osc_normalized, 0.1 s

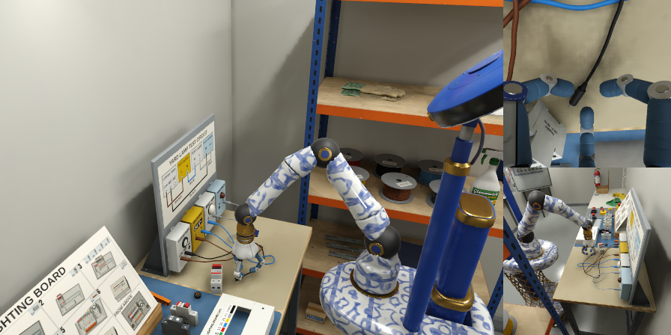R 500 78 25, 1 0 -100, -83 56 -1, 34, tips 0 -25 132, 21 12 133, -22 12 132. Base. Camera 119 1094 1013, 30 -84 -46, -94 -34 1

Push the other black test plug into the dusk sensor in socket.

[-0.004, -0.002, -0.038, 0.000, 0.000, 0.000, 0.52, 0.000, 0.000, 0.000, 0.000, 0.000, 0.000, 0.000, 0.000, 0.000, 0.000, 0.000, 0.000]
